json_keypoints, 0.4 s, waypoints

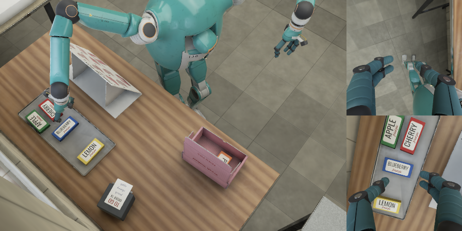R 103 -700 153, -19 -16 -97, -64 77 0, 65, tips 0 -42 146, 12 41 147, -12 41 146. L 371 298 248, 7 -17 -98, -1 -99 17, 46, tips 0 32 146, 12 -31 146, -12 -31 146. Base. Camera 952 -596 1479, -40 22 -89, 49 87 -1
{"right": {"points": [125.4, -680.4, 268.8, 129.9, -732.4, 152.7, 75.2, -667.1, 152.5], "thumb": [0.0, -41.6, 145.7], "index": [11.5, 40.7, 146.6], "middle": [-11.5, 41.0, 146.3]}, "left": {"points": [362.2, 318.4, 365.6, 370.6, 265.5, 253.2, 371.5, 330.6, 242.0], "thumb": [0.0, 32.2, 145.5], "index": [11.5, -31.0, 146.3], "middle": [-11.5, -30.8, 146.4]}, "base": [0.0, 0.0, 0.000]}

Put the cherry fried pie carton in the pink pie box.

{"right": {"points": [0.0, -753.6, 248.7, -16.9, -803.4, 132.7, -40.5, -721.3, 132.3], "thumb": [0.0, -41.8, 145.7], "index": [11.5, 40.9, 146.6], "middle": [-11.5, 40.9, 146.3]}, "left": {"points": [362.6, 318.5, 365.0, 370.9, 265.4, 252.7, 371.8, 330.9, 241.5], "thumb": [0.0, 32.5, 145.7], "index": [11.5, -31.4, 146.4], "middle": [-11.5, -31.2, 146.4]}, "base": [0.1, 0.2, 0.000]}
